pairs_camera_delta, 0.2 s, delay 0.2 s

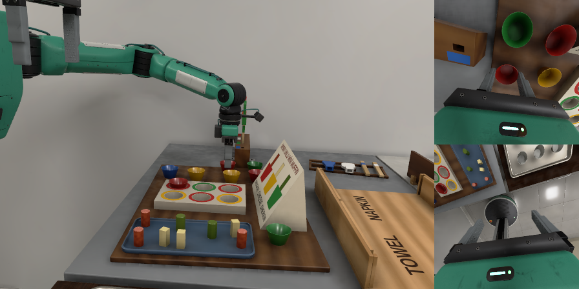R -247 -131 551, -4 97 25, -18 24 -95, 110. L 33 53 1171, -4 97 25, 0 25 -97, 49. Base. Camera 386, 4 -97 -25

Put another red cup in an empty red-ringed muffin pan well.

R: position x=+0 y=+0 z=+0 | L: position x=-2 y=-36 z=-24 grip=-2 | base forward=+0 left=+0 turn_left=+0.0
